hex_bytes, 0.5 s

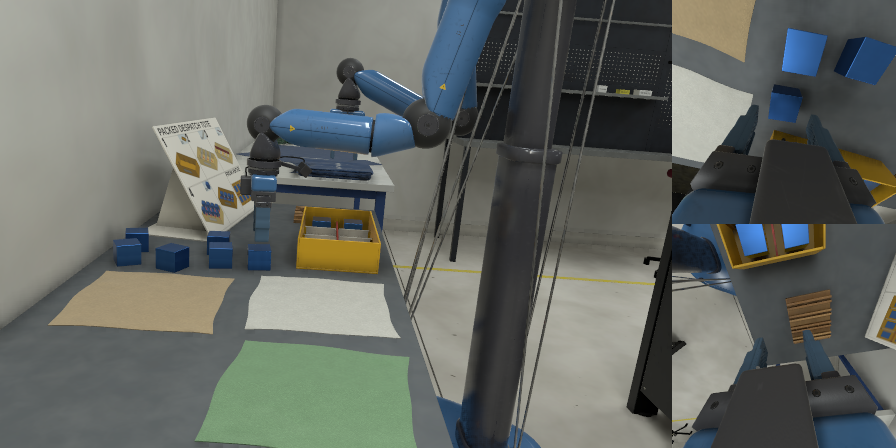R 36 191 1545, 0 100 0, -100 0 -1, 53. L -136 312 1123, 0 100 0, -18 0 98, 70. Base. Camera 1193, 2 25 97, 100 -7 0

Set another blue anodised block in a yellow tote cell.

8008008008008008007087FB7FD9C47F57E37FF416800800800
